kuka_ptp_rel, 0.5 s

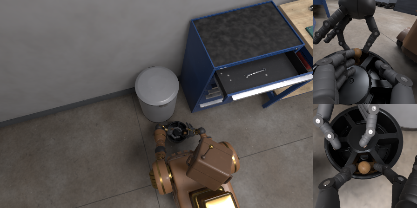R joints -16 2 100 31 -69 23, 398 -139 159, 26 46 -85, 87 -49 0, 39, tips 0 -30 145, 23 103 129, 0 27 146, -23 103 129. L joints 26 -10 28 -128 91 140, 405 -68 164, -44 -82 -37, -88 48 -1, 45, tips 0 32 145, 23 -30 147, 0 -30 147, -23 -28 146. Torso joints 265. Camera 101 205 1975, 36 -7 -93, -27 -96 -3

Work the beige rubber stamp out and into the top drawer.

R: PTP_REL {A1 0.56, A2 -0.09, A3 -3.34, A4 0.51, A5 2.35, A6 -1.59}
R: GRIP(21.0)
R: SET_thumb({thumb_x 0.0, thumb_y 10.9, thumb_z -2.6})
R: SET_index({index_x 0.0, index_y -3.8, index_z 3.3})
R: SET_middle({middle_x 0.0, middle_y -14.5, middle_z -3.8})
R: SET_ring({ring_x 0.0, ring_y -2.7, ring_z 3.2})
L: GRIP(45.6)
L: SET_ring({ring_x 0.0, ring_y -2.6, ring_z 1.1})
